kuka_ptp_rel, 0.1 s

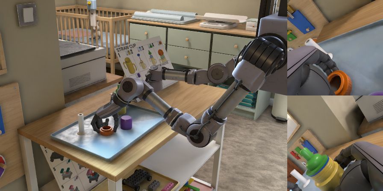R joints 49 -20 38 61 -51 0, 658 181 63, -23 93 -28, 97 24 0, 53, tips 15 13 124, 24 82 125, 5 81 125, -14 80 122, -34 77 110. L joints 23 6 94 -15 -86 31, 577 364 21, 0 0 -100, -82 -57 0, 49, tips 15 -15 124, 23 -79 125, 5 -80 125, -11 -40 63, -27 -37 57. Torso joints 402. Base. Camera -207 1194 631, 54 -75 -38, -81 -59 1

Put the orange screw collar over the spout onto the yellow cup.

R: PTP_REL {A1 0.12, A2 0.03, A3 -0.16, A4 0.09, A5 0.03, A6 -0.08}
R: GRIP(38.3)
L: PTP_REL {A1 1.14, A2 -0.55, A3 0.43, A4 -0.90, A5 -1.71, A6 0.06}
L: GRIP(34.5)
L: SET_middle({middle_x 0.0, middle_y 1.0, middle_z -0.2})
L: SET_ring({ring_x 0.0, ring_y 0.0, ring_z -0.9})
